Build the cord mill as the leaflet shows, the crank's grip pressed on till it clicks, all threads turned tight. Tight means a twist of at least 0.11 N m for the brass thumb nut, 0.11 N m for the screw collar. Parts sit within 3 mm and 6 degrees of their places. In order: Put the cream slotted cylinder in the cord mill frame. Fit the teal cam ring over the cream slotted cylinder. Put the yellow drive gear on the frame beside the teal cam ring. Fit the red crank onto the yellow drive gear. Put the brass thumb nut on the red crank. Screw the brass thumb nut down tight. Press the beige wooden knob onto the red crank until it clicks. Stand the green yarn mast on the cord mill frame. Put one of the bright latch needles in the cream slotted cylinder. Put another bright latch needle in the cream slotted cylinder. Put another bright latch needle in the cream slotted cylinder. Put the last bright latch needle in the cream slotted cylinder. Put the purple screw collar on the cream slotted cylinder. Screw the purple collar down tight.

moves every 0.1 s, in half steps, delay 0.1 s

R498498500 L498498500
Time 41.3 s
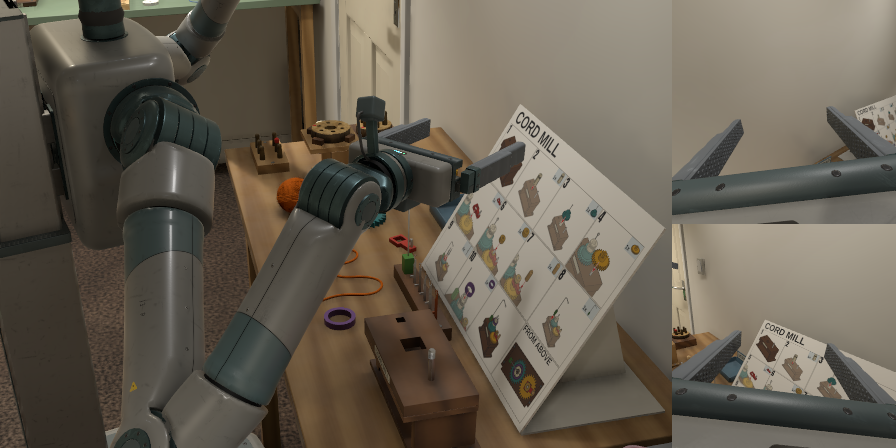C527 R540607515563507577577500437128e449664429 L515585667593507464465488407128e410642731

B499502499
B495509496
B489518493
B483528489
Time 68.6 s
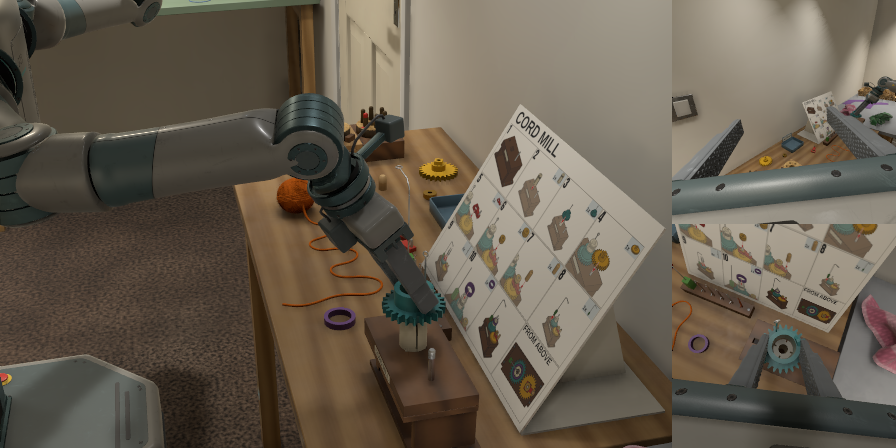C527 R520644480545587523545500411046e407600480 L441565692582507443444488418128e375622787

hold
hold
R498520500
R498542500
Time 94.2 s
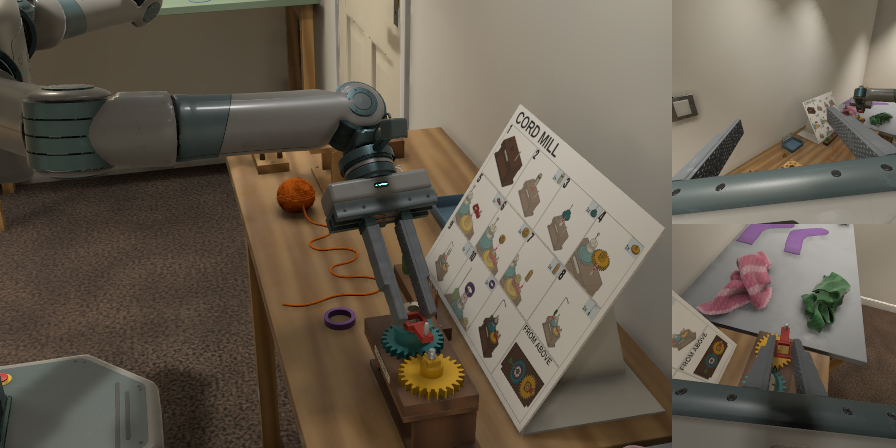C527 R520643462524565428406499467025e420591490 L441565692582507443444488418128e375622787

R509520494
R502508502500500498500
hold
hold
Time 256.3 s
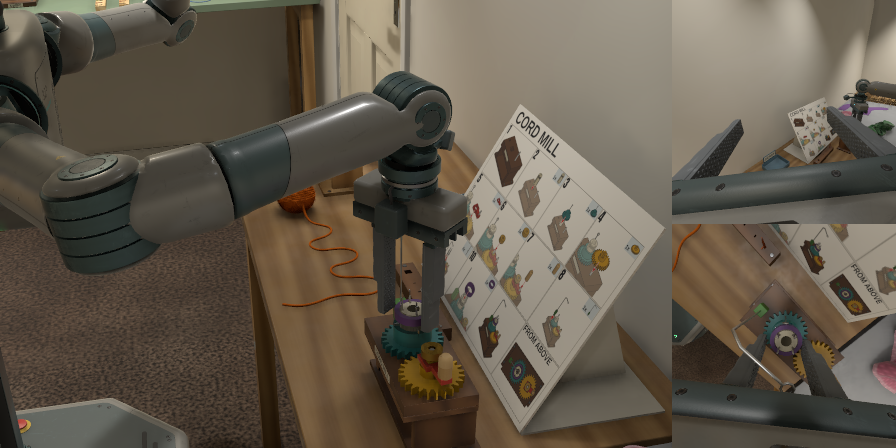C527 R517650477500600502582501442054e439595443 L466565647581507442443488419128e402622743

R500498500498450500500
hold
hold
hold
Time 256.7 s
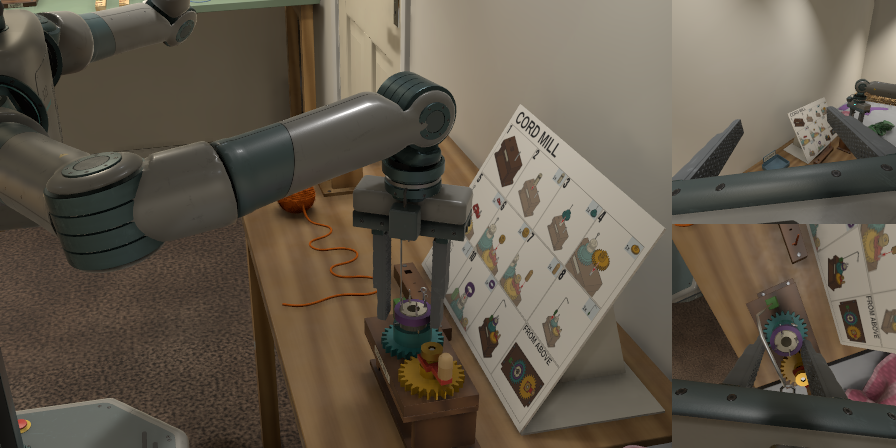C527 R518651477500600501595501469054e440595444 L466565647581507442443488419128e402622743

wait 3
R498496500500506500485
R498498500500514500500
R496498501500526500500
R494498501500534500500
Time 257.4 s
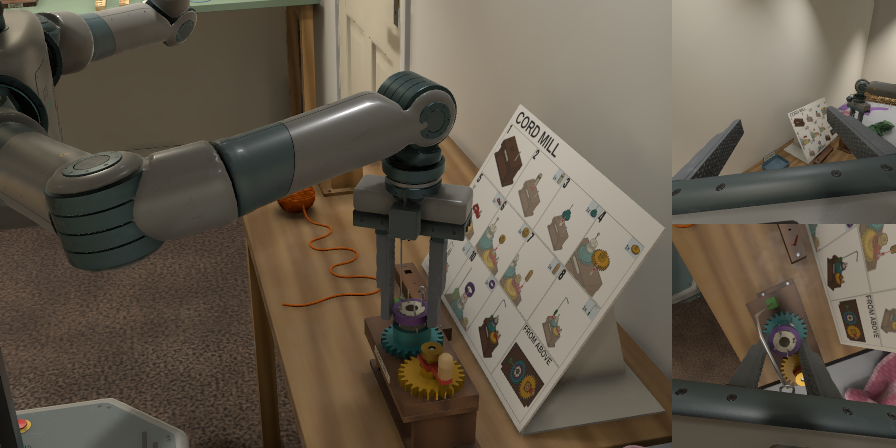C527 R518651477500600501594501466046e440595444 L466565647581507442443488419128e402622743

R494498501500530500500
hold
R496498501
hold
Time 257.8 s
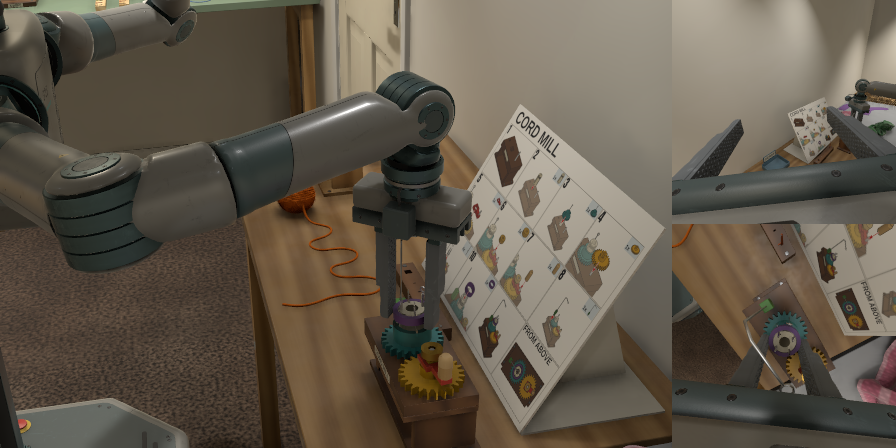C527 R517651477500600501588501452046e440595443 L466565647581507442443488419128e402622743

hold
R496498501500514500500
R496498501500526500500
R496498501500526500500
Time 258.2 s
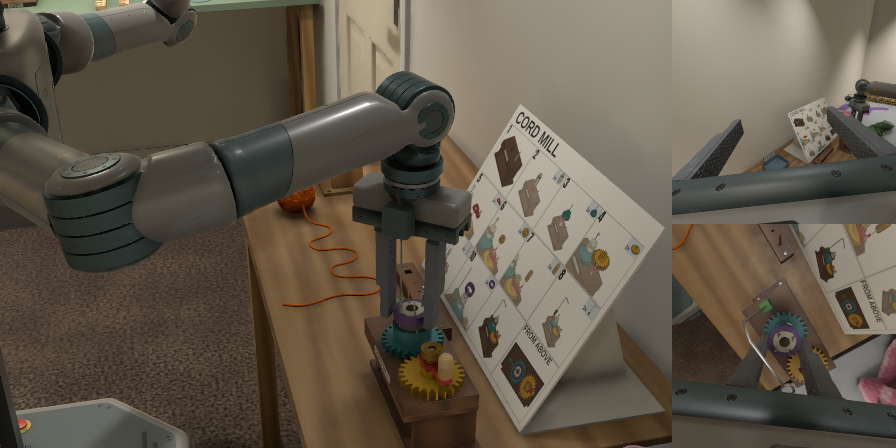C527 R517651477500600501587501451046e440595443 L466565647581507442443488419128e402622743

R496498501
hold
hold
hold
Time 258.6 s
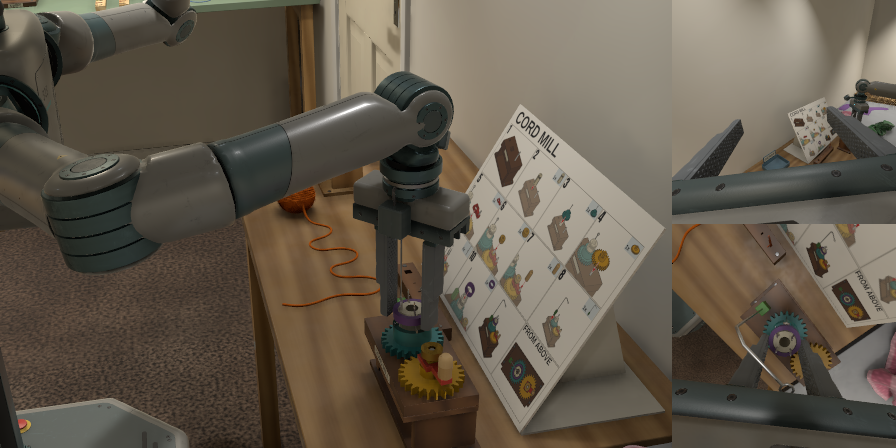C527 R517651477500600502581501442046e439595443 L466565647581507442443488419128e402622743

R496498501500516500500
R494498501500526500500
R494498501500526500500
hold
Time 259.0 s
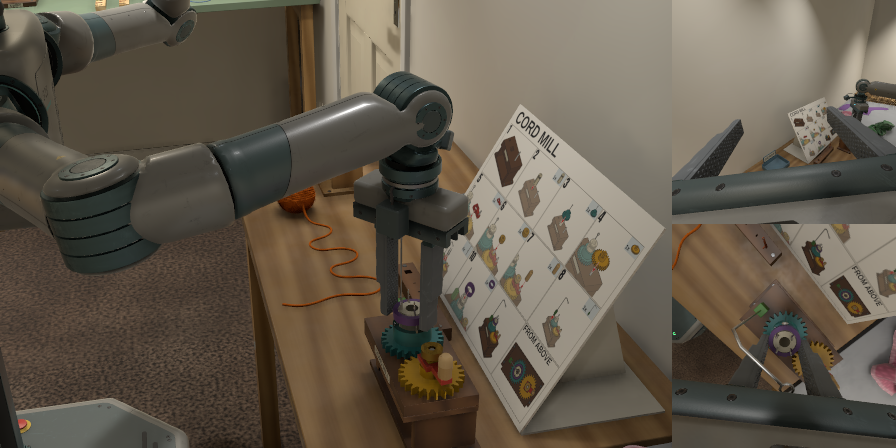C527 R517651478501600502576501435046e439595443 L466565647581507442443488419128e402622743

R496498501
hold
hold
R496498501498516500500
R494498501498526500500
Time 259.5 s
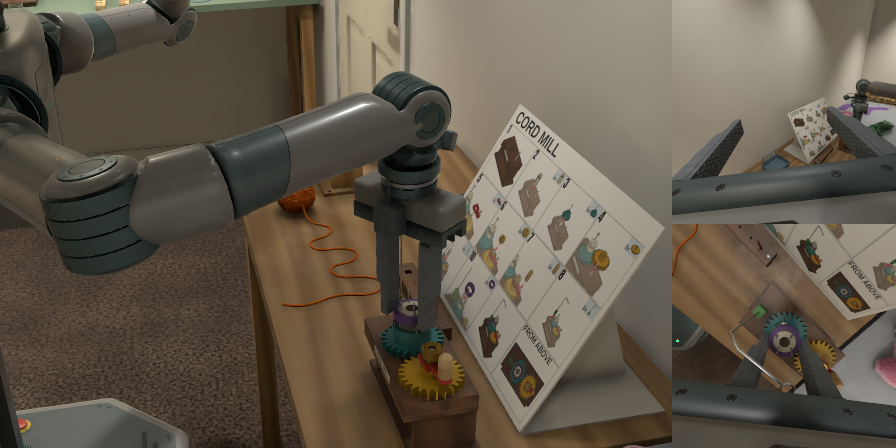C527 R517651478501600502573501432046e439595443 L466565647581507442443488419128e402622743

R494498501500526500500
hold
R496498503500510502500
hold
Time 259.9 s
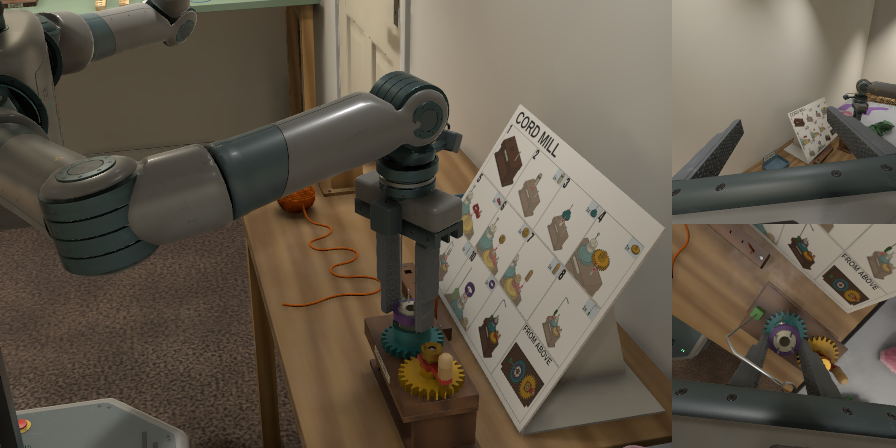C527 R517651478501600501566500425046e439596443 L466565647581507442443488419128e402622743

hold
hold
R496498503500502500512
hold
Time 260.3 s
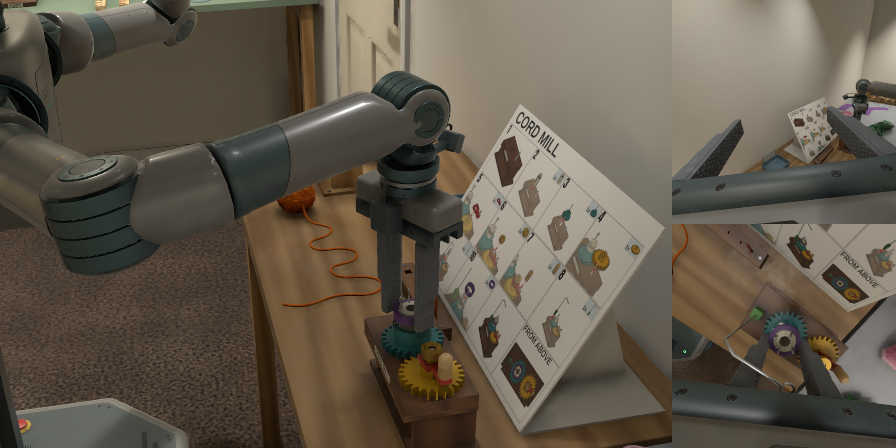C527 R517651478501600501565500424046e439595443 L466565647581507442443488419128e402622743

hold
hold
R498484500
R498464500
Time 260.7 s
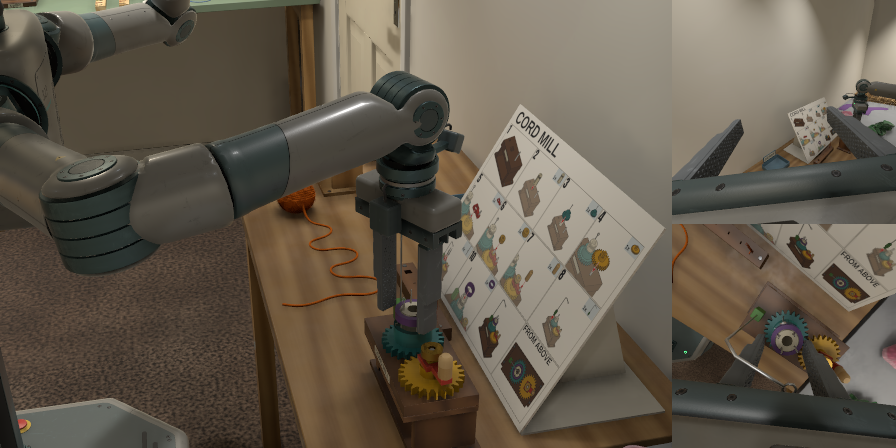C527 R517651478501600501564500423058e439595443 L466565647581507442443488419128e402622743

R498446500e506476509
R498438500
R498448500
hold
